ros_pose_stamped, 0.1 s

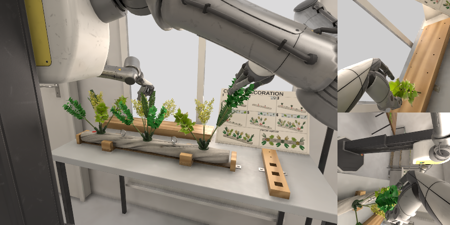R 301 -492 287, 63 40 -66, -53 85 2, 36, tips 13 14 134, 17 85 135, 7 49 68, -11 46 60. L 729 -62 149, 19 24 -95, -79 61 -1, 34, tips 13 -16 134, 16 -85 135, 6 -47 80, -11 -43 71. Base. Camera -355 -355 397, 95 14 -27, 14 -99 0
right_pose: {position: {x: 0.3014, y: -0.4919, z: 0.2868}, orientation: {x: -0.247, y: 0.878, z: 0.119, w: 0.392}}
right_gripper: {position: 0.0363}
right_thumb: {thumb_x: 0.0126, thumb_y: 0.0141, thumb_z: 0.1337}
right_index: {index_x: 0.0166, index_y: 0.0848, index_z: 0.1352}
right_middle: {middle_x: 0.0072, middle_y: 0.0485, middle_z: 0.0675}
right_ring: {ring_x: -0.0107, ring_y: 0.0464, ring_z: 0.0600}
left_pose: {position: {x: 0.7289, y: -0.0619, z: 0.1492}, orientation: {x: -0.437, y: 0.886, z: 0.066, w: 0.141}}
left_gripper: {position: 0.0339}
left_thumb: {thumb_x: 0.0129, thumb_y: -0.0158, thumb_z: 0.1339}
left_index: {index_x: 0.0160, index_y: -0.0851, index_z: 0.1355}
left_middle: {middle_x: 0.0065, middle_y: -0.0467, middle_z: 0.0803}
left_ring: {ring_x: -0.0107, ring_y: -0.0434, ring_z: 0.0711}
base: {forward: 0.0000, left: 0.0000, turn_left: 0.000}

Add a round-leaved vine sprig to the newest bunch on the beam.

right_pose: {position: {x: 0.3006, y: -0.4746, z: 0.2423}, orientation: {x: -0.248, y: 0.879, z: 0.120, w: 0.389}}
right_gripper: {position: 0.0219}
right_thumb: {thumb_x: 0.0115, thumb_y: 0.0227, thumb_z: 0.1330}
right_index: {index_x: 0.0172, index_y: 0.0764, index_z: 0.1343}
right_middle: {middle_x: 0.0072, middle_y: 0.0485, middle_z: 0.0679}
right_ring: {ring_x: -0.0107, ring_y: 0.0462, ring_z: 0.0603}
left_pose: {position: {x: 0.7292, y: -0.0620, z: 0.1488}, orientation: {x: -0.437, y: 0.886, z: 0.066, w: 0.141}}
left_thumb: {thumb_x: 0.0128, thumb_y: -0.0164, thumb_z: 0.1340}
left_index: {index_x: 0.0157, index_y: -0.0850, index_z: 0.1354}
left_middle: {middle_x: 0.0065, middle_y: -0.0466, middle_z: 0.0803}
left_ring: {ring_x: -0.0106, ring_y: -0.0431, ring_z: 0.0704}
base: {forward: 0.0000, left: -0.0001, turn_left: 0.000}
